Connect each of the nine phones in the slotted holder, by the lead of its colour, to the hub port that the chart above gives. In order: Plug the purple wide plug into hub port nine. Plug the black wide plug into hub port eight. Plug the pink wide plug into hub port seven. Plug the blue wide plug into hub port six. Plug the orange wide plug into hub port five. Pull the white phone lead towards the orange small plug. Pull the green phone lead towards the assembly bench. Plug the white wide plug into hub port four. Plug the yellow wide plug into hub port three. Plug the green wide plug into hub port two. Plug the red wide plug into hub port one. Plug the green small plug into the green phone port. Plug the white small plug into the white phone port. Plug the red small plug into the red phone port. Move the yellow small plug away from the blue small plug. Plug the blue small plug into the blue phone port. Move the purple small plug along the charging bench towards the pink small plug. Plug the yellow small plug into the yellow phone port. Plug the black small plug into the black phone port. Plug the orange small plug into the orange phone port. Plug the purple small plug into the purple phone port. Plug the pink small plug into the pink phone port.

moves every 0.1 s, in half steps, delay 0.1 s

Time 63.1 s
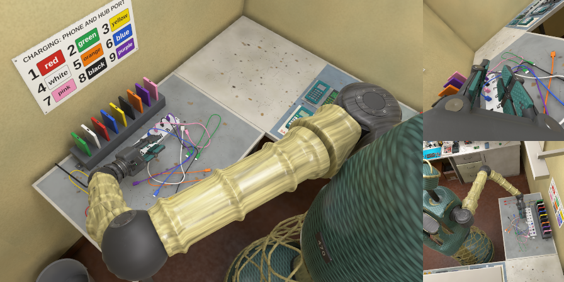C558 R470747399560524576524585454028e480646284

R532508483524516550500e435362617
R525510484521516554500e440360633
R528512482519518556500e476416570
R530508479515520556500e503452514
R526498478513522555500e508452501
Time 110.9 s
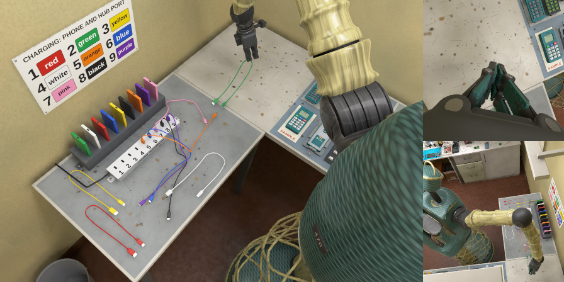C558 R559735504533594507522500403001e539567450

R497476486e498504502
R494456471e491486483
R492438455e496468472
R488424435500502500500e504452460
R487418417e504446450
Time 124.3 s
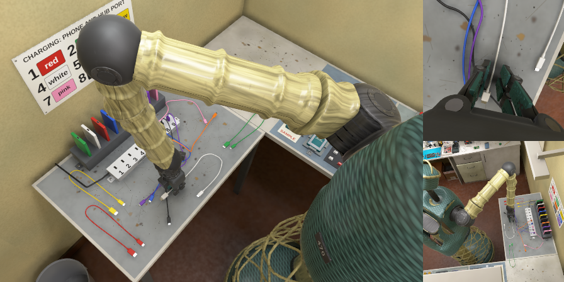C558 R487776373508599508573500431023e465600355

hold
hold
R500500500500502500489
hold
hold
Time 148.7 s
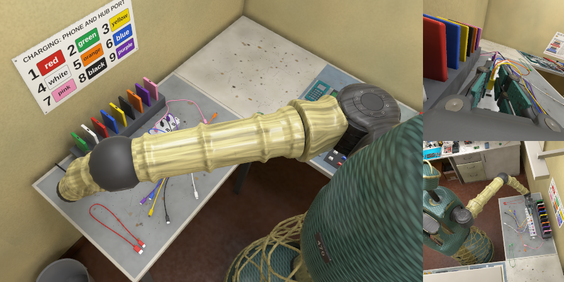C558 R440760402562511578578500438015e463652328

R507508493
R507508495
R504506500
R504506502
R504506502
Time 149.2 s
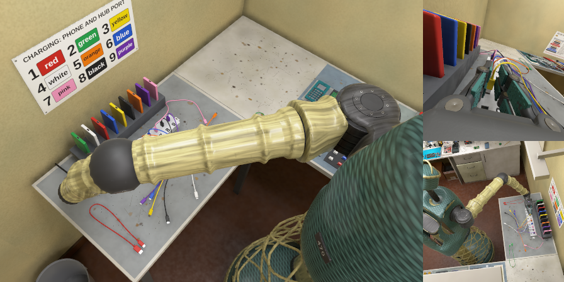C558 R441762401562511578578500438015e463653328

R502506502
R500506500
R497504494496500502500
R493500489492500505500
R491498487491500507500
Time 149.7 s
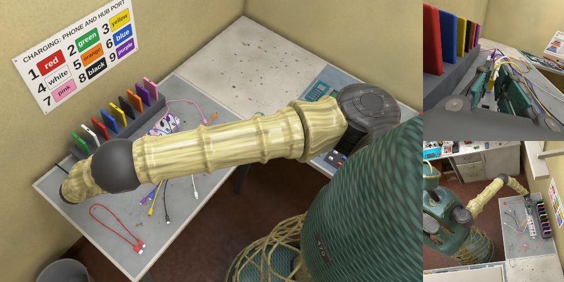C558 R441763401562513577578500438016e463653329

R491500487491500507500
hold
hold
hold
hold
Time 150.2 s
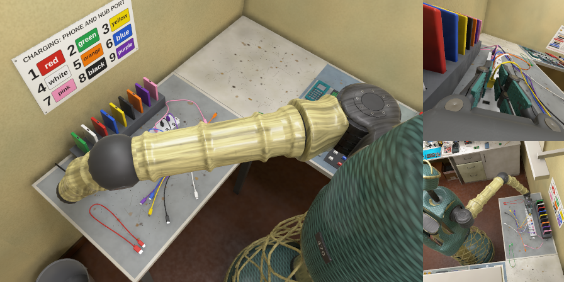C558 R440763400562518577578500437015e462651329

hold
hold
R498500496
hold
hold
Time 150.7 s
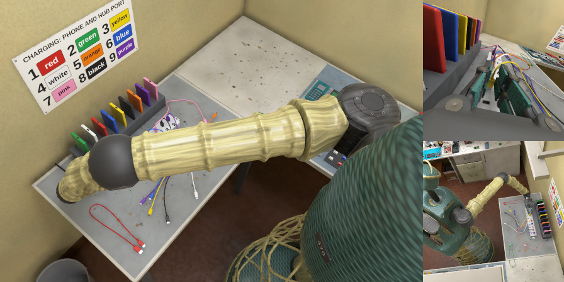C558 R440763400562518577578500438015e462651329

R500500496498500502490
R500500498
hold
R500502498500500500500
R500508496
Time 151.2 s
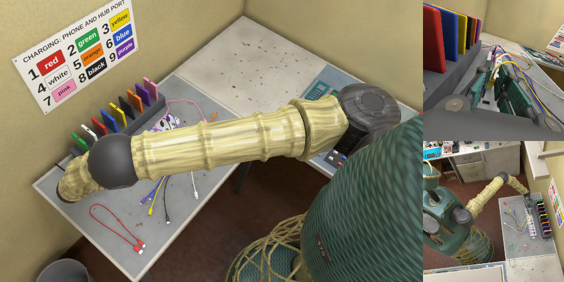C558 R440763400561518577578500438015e462650329

R500516498
R500522498
R500524498
R500518498
hold
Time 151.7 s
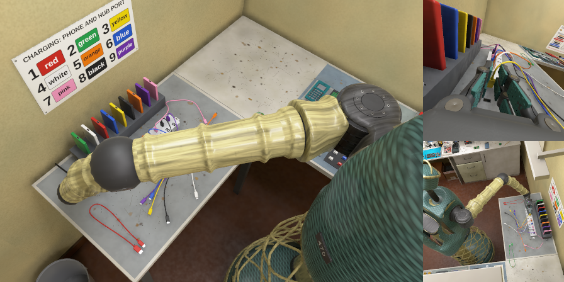C558 R440765400562516577578500437015e463654329

R500512498
R500506498
R500504498
hold
hold
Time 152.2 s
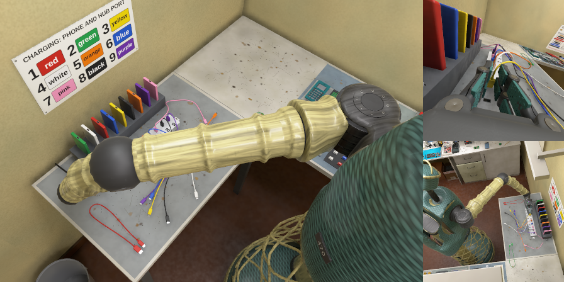C558 R440765400562517577578500438015e463653329

hold
hold
R500504498498500502513
hold
hold
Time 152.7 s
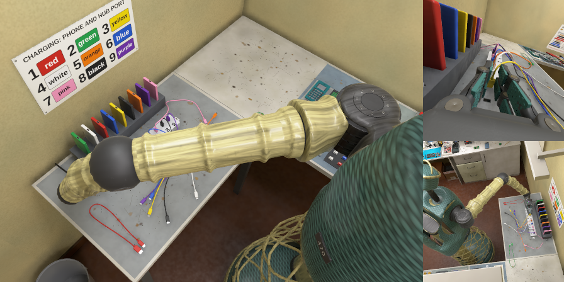C558 R440765400561518577578500438026e463653329

hold
R497498494
R489496485
R480484474
R473466465
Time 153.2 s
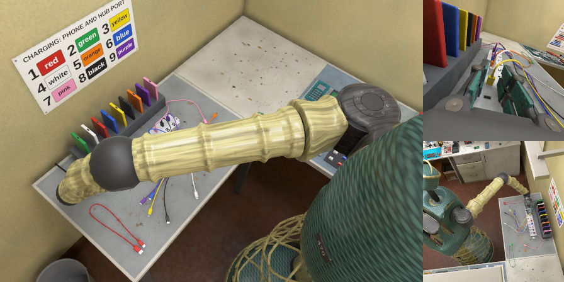C558 R438765398561519577578500438028e463652328

R479438466
R494410477
R525408494496500504500
R563434512487500509500
R590466528478500516500e509372509
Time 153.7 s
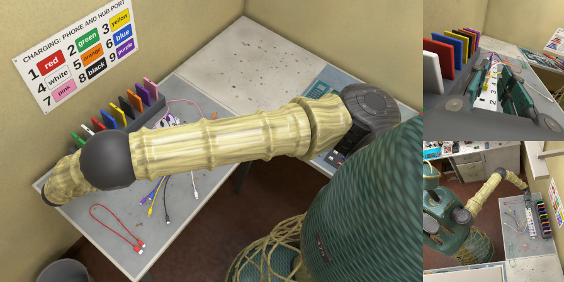C558 R438746392560522576578500438028e464628322

R597486535472502522500e509376533
R595496535468502525500e512384543
R595500535466502525500
R597500535466502525500
R597502537468502525500
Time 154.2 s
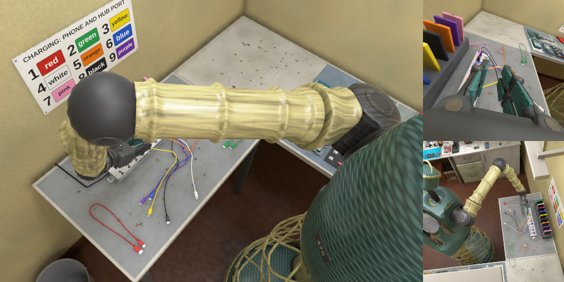C558 R465743402552554566578500438028e468598333

R595504537470502525500
R595504537470504525500
R591504536470504525500
R591508534470502525500
R591510534470502523500
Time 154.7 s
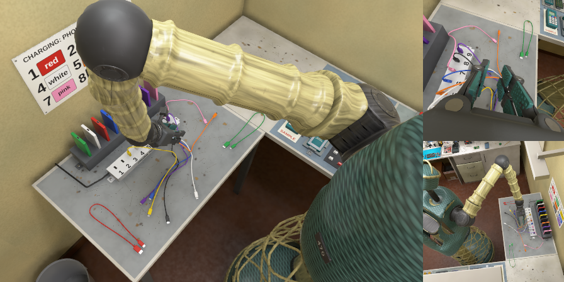C558 R490744411537581546577501436028e472582350

R591510534470504523500
R589512534470504525500
R591516534470502525500
R591520534472504524524
R591526534474504520500
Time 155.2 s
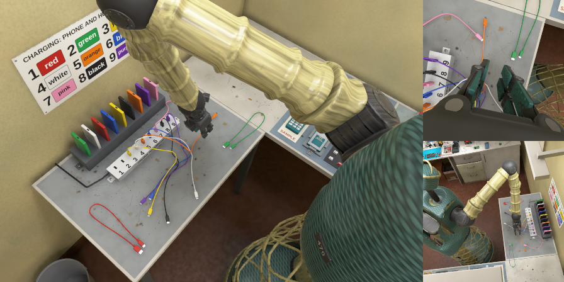C558 R516748420516597519575501434028e475582378

R592538532478504516500
R590552530485502513500
R574564525493502507500
R549568514
R526558506500500500500
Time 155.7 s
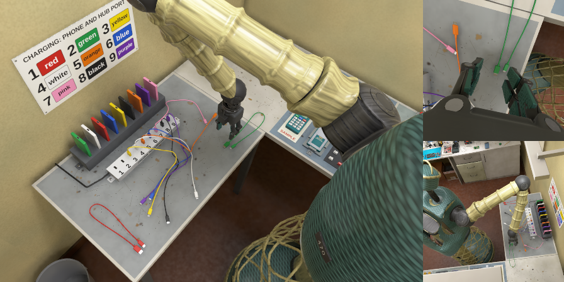C558 R538762428505600505573500431052e474605403

R512540503
R504522500
R500508498
hold
hold
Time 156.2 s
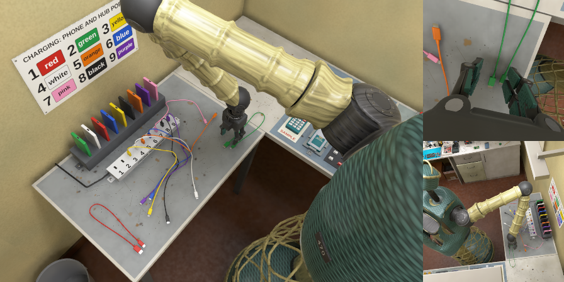C558 R540770429505600505573500431052e473612405

hold
R504500502500500500462
R510502505502500498500
R517508510505498494500
R521514512509496493500
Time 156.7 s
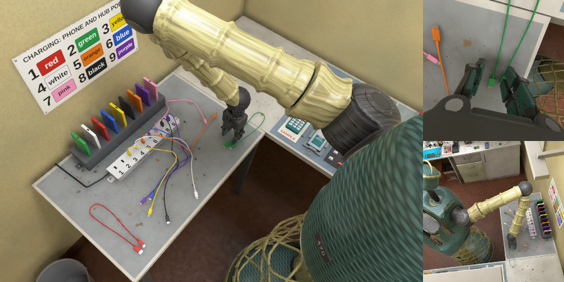C558 R542770429506600506573500432018e472615403

R519522510511496493500
R512526505509496493500
R506522503505496494500
R502514500502498498510
hold
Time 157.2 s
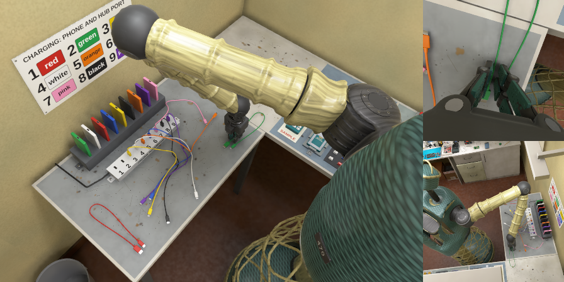C558 R545776431511599512575500434014e467625396

R500504500
hold
hold
R498506498
R495506493
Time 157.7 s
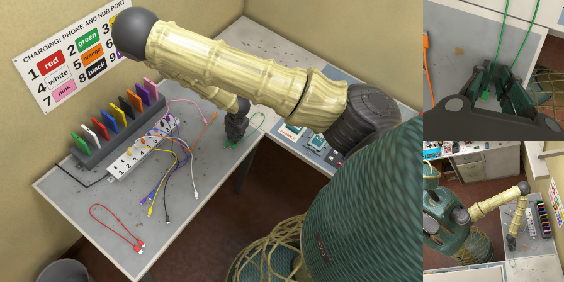C558 R545775431511599512575500434023e467625396

R487506487498502500500
R482506480496502504500
R478508478495502506500
R480510478493502505500
R483510482
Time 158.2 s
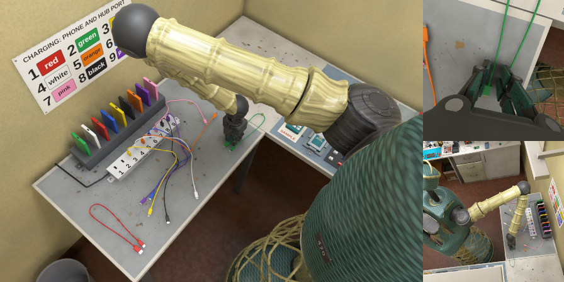C558 R542776428509599510574500433024e468622397

R489512489496502504488
R491512491
hold
hold
R496510498
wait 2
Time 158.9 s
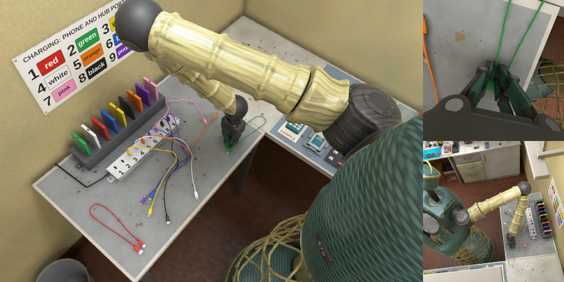C558 R541776426507599507574500432015e469621399

R496500496500500500490
R495486493
R493460485
R488436475500500498500
R481422460503500492500
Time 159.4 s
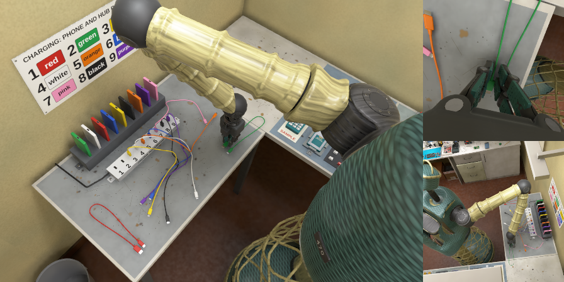C558 R539768423508599507574499432015e469612395

R473418447503500484500
R465422443504500474500
R463430443505502468500
R461440444505504466500
R461448446507504466500
